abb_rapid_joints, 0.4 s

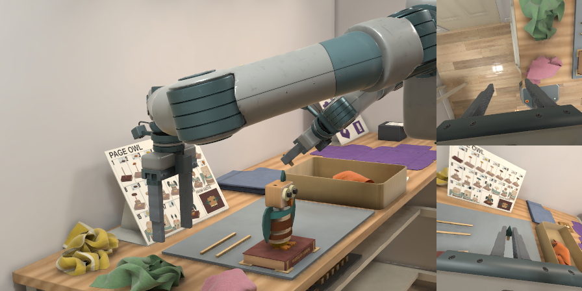R joints 67 46 -103 131 9 -101 -89, 587 -268 234, 75 -29 -60, -13 -95 29, 16. L joints 67 68 -79 116 78 -85 50, 500 401 229, -1 0 -100, 4 -100 0, 88. Torso joints 883. Base. Camera -331 1461 680, 55 -81 -20, -83 -55 -3
T_ROB_R: MoveAbsJ [67.5,45.5,-103.2,131.3,8.9,-100.5,-89.4], vmax, fine, tool0;
T_ROB_R: g_MoveTo 16.4;
T_ROB_L: MoveAbsJ [66.7,68.0,-78.6,115.6,77.9,-84.7,49.7], vmax, fine, tool0;
T_ROB_L: g_MoveTo 87.7;
Set_torso [883.5];
Set_base [0.0,0.0,0.0];

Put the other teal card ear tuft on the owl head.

T_ROB_R: MoveAbsJ [64.8,37.0,-108.6,131.9,-15.7,-107.4,-85.3], vmax, fine, tool0;
T_ROB_R: g_MoveTo 0.4;
